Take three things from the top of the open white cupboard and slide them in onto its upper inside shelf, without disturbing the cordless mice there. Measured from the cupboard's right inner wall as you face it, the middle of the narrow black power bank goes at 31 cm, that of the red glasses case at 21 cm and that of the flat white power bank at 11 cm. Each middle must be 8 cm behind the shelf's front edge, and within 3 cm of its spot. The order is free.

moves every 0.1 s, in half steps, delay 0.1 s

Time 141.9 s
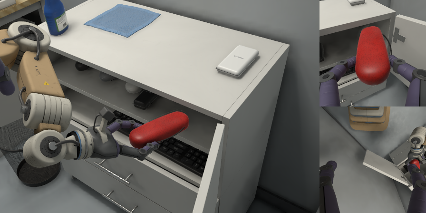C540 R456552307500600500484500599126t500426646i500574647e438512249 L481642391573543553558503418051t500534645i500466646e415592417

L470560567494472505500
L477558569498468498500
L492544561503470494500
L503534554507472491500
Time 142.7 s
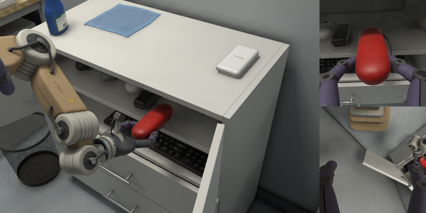C540 R456552307500600500484500599126t500426646i500574647e438512249 L482662419554536576582500442051t500534645i500466646e421595413

L538520555
L533514549
L528508541e521482490
L526502538
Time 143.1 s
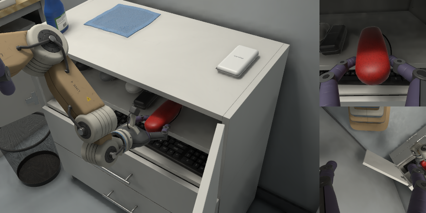C540 R456552307500600500484500599126t500426646i500574647e438512249 L489666431553536577582500443051t500534645i500466646e428590410

L521498532
L519496526
L516496521
L512496515
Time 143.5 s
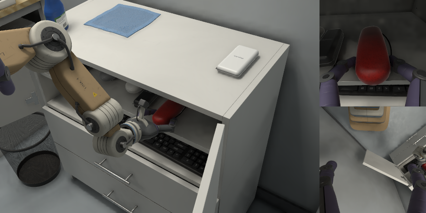C540 R456552307500600500484500599126t500426646i500574647e438512249 L494666437554536576582500443051t500534645i500466646e430588409

L505494508
L500494502t500474492i500538487
Lt500490498i500515497
Lt500501500i500499500
Lt500503500i500498500
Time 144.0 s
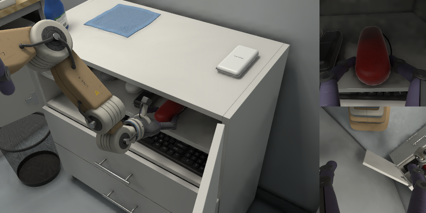C540 R456552307500600500484500599126t500426646i500574647e438512249 L494666438554536576582500443053t500535645i500465646e431588409

Lt500504500i500496500
Lt500508500i500493500
Li500493500
Lt500504500i500496500
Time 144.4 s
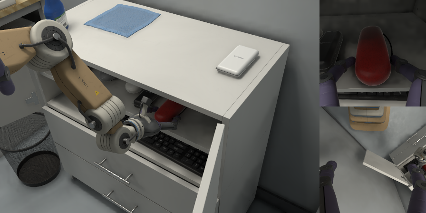C540 R456552307500600500484500599126t500426646i500574647e438512249 L494666438554536576582500443066t500542645i500459646e431588409

hold
hold
L488496483
L477494466
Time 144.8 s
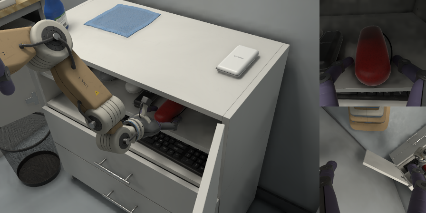C540 R456552307500600500484500599126t500426646i500574647e438512249 L494666438554536576582500443071t500544645i500457646e430588409

L467488451
L464480439502500500500
L473466432504502498500
L488450437504506498500t500505500i500494500
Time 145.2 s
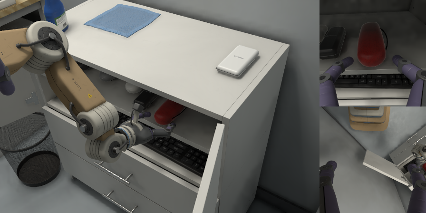C540 R456552307500600500484500599126t500426646i500574647e438512249 L488664427554536576582500442071t500544645i500457646e425591412

L502432440506508497500t500514500i500486500
L516418440508510495500
L529412445508510495500t500508500
L537410452508508495500
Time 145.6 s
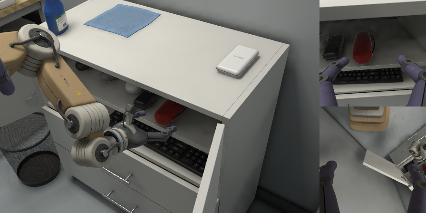C540 R456552307500600500484500599126t500426646i500574647e438512249 L490649414559532574578500437095t500557646i500445647e421593414

L547414463508506495500e512494495
L554418473506506497500
L561424490504504498500
L567434511
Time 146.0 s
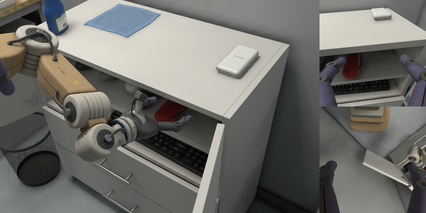C540 R456552307500600500484500599126t500426646i500574647e438512249 L501632408563528573575502434098t500557646i500443646e423593412

L572446533
L575452549498500500500
L575460563496498500500
L571468569496498502500
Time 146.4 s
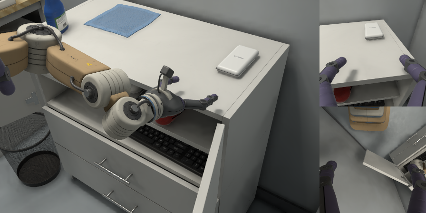C540 R456552307500600500484500599126t500426646i500574647e438512249 L516622417562529573576501435098t500557646i500443646e428588411

L568476574496500502500
L568482576496500502500e529468485
L561488572496500500500e528484479
L552494563496500500500e533486473
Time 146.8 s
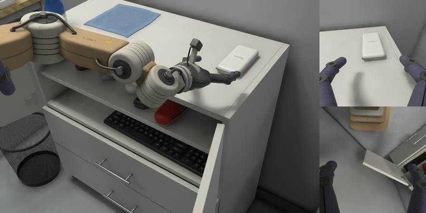C540 R456552307500600500484500599126t500426646i500574647e438512249 L531618433561532573577501436098t500557646i500443646e434582408

L541500550e535484470
L530502539498500500500
L519504526
L510502517
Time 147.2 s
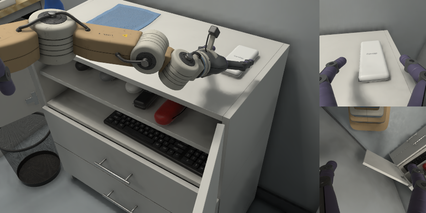C540 R456552307500600500484500599126t500426646i500574647e438512249 L540619443560533573577500436098t500557646i500443646e440580403

L503500506
L498498500
hold
hold
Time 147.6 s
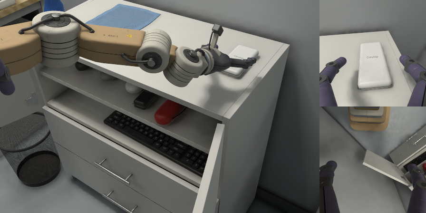C540 R456552307500600500484500599126t500426646i500574647e438512249 L541620445560534572577500436098t500557646i500443646e440580402

L500510500t500494500i500506500
L504524504500498498500t500489501i500513501e520510474
L507532505t500496500i500505500
L505532506t500491500i500515500
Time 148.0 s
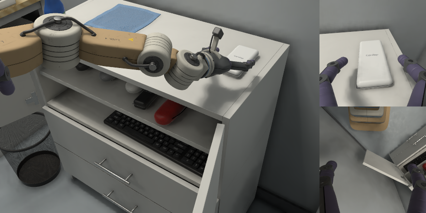C540 R456552307500600500484500599126t500426646i500574647e438512249 L542624446560533573577500437083t500550646i500451647e443582399

L500528504t500502500i500497500
L500518500
L498508498
hold
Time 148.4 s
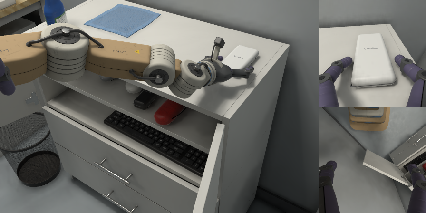C540 R456552307500600500484500599126t500426646i500574647e438512249 L543630447560533573577499437083t500551646i500451647e445585395

hold
Lt500493500i500505500
Lt500487500i500511500
Li500511500
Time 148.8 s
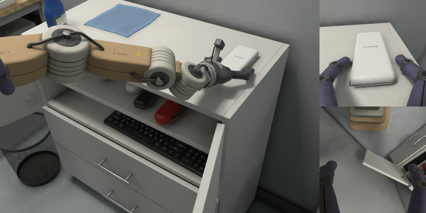C540 R456552307500600500484500599126t500426646i500574647e438512249 L543630447560533573577499437075t500545646i500453647e445585396

Li500512500
Lt500502500i500501500
Lt500497499i500517497
Lt500482496i500533491
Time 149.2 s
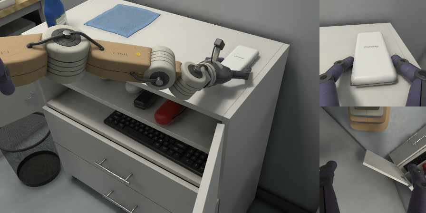C540 R456552307500600500484500599126t500426646i500574647e438512249 L543630447560533573577499437065t500542646i500460647e445585396

Lt500471493i500545484
L496492496t500470493i500541486
L496482496t500465490i500546482
L493468495
L493460493
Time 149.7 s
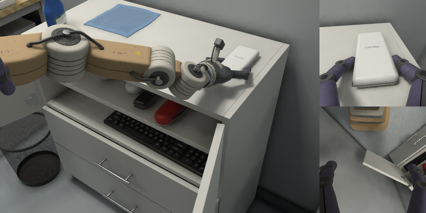C540 R456552307500600500484500599126t500426646i500574647e438512249 L543629447560533573577499437061t500541646i500463646e444583397

L493458493i500547482
L493462493
L493470495
L496482496
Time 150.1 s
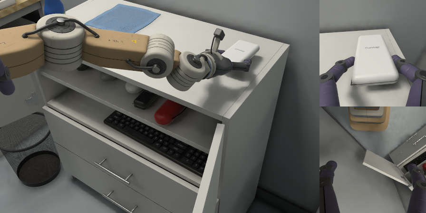C540 R456552307500600500484500599126t500426646i500574647e438512249 L542622446560533573577500437061t500540646i500463646e442579400

hold
hold
hold
L489490487502500500500
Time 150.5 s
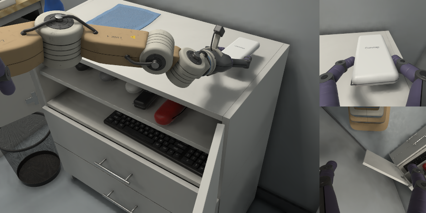C540 R456552307500600500484500599126t500426646i500574647e438512249 L542621446560533573577499437061t500540645i500463646e442579400

L480484476502502500500
L468482459502506498500
L456484442504508498500
L444488425504510498500
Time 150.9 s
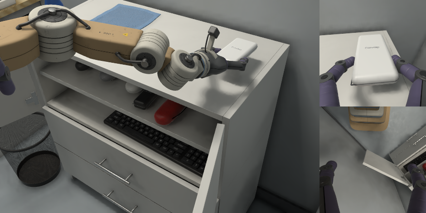C540 R456552307500600500484500599126t500426646i500574647e438512249 L536618437563532571575500434061t500540645i500463646e436577407

L437490416506514495500
L433496408506516495500
L433500408504516498500
L433502408504516498500
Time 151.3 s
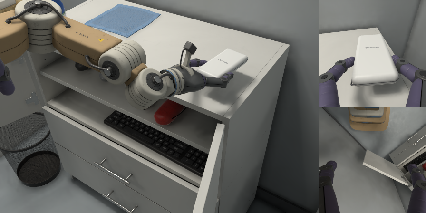C540 R456552307500600500484500599126t500426646i500574647e438512249 L523618419571528564567500426061t500540645i500463646e428578413

L433504408506516495500
L433510408504516498500
L431512410502514498500e500504498
L429518415502514500500e505506493
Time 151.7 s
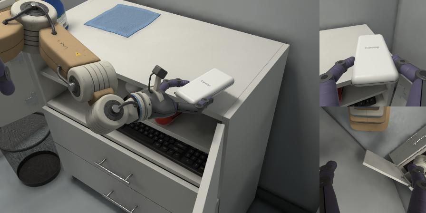C540 R456552307500600500484500599126t500426646i500574647e438512249 L509620400579525556558501419061t500540645i500462646e425579415

L432524420502514500500
L437534434498510504500
L443542449497504506500
L453552472495498511500
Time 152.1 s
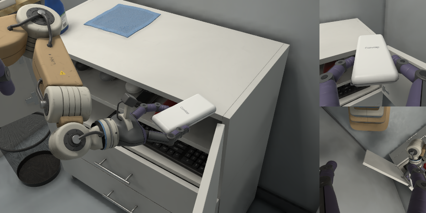C540 R456552307500600500484500599126t500426646i500574647e438512249 L496628386582528550552501415061t500540645i500463646e427583413

L465562495493492511500
L482574520495484509500
L498584536496478504500
L513586549500472498500
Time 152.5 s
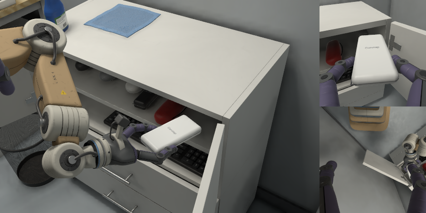C540 R456552307500600500484500599126t500426646i500574647e438512249 L492644389575534557561501420061t500540645i500463646e428590410

L526582556505470493500
L538570561507474493500
L545562566505480493500
L547546568504488496500
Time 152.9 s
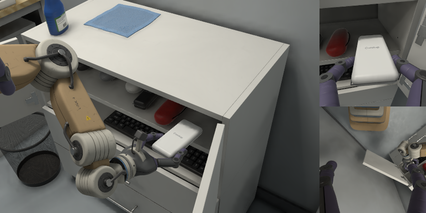C540 R456552307500600500484500599126t500426646i500574647e438512249 L499661403564529572575501434061t500540645i500462646e435597401

L546532564502494498500
L544522558
L537514553e513498487
L533506545e507500491
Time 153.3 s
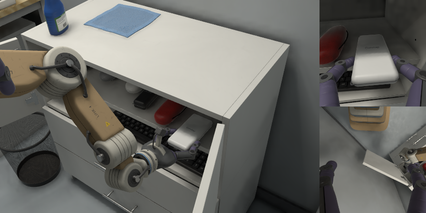C540 R456552307500600500484500599126t500426646i500574647e438512249 L508667416562527574577500436061t500540645i500462646e439597396

L530502539e505502491
L525498532
L521496528
L516496523
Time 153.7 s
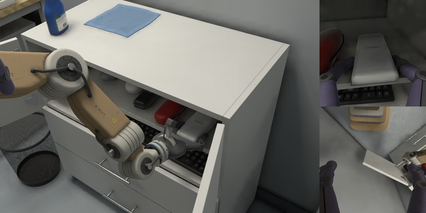C540 R456552307500600500484500599126t500426646i500574647e438512249 L514668424562527574577500436061t500540645i500462646e440597395

L512496517
L507496509
Lt500475495i500537489
Lt500491499i500513498
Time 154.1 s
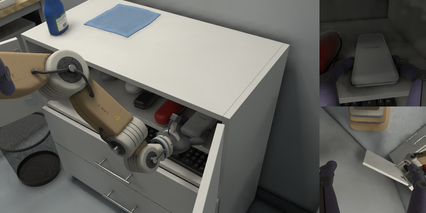C540 R456552307500600500484500599126t500426646i500574647e438512249 L516668426562528573576500435063t500541646i500461646e441597395

Lt500501500i500499500
Lt500503500i500497500
Lt500505500i500496500
Lt500509500i500491500
Lt500506500
Lt500502500i500495500
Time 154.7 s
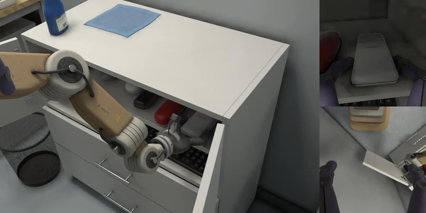C540 R456552307500600500484500599126t500426646i500574647e438512249 L516668426562527574576500435077t500548646i500455646e441597395

hold
hold
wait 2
L488494485
L477494468
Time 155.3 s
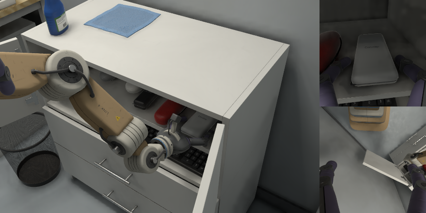C540 R456552307500600500484500599126t500426646i500574647e438512249 L516668425562527574576500435080t500549646i500452646e440597395

L463490451
L454486440500502500500
L447484431
L444480425500504500500
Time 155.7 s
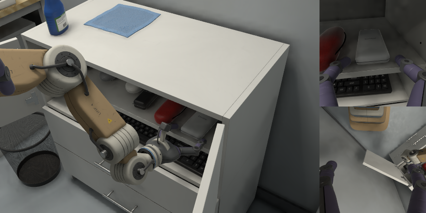C540 R456552307500600500484500599126t500426646i500574647e438512249 L507666413563528573576500435080t500549646i500452646e438596398

L447478431500504500500
L452478436500504500500
L460482446500504500500
L468484457500504500500
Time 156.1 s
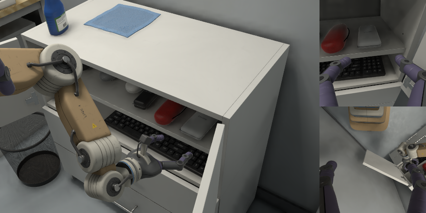C540 R456552307500600500484500599126t500426646i500574647e438512249 L497663400565529570573500432080t500549646i500452646e436598400

L477488468
L484490477500502500500
L491494487
hold
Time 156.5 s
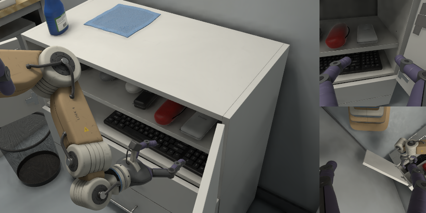C540 R456552307500600500484500599126t500426646i500574647e438512249 L494661395566529569572500431080t500549646i500452646e435599400

L498496498
hold
hold
hold
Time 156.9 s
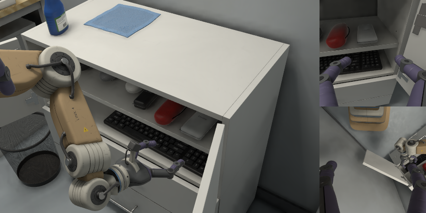C540 R456552307500600500484500599126t500426646i500574647e438512249 L493661395566529569572500431080t500549646i500452646e435599400

hold
hold
hold
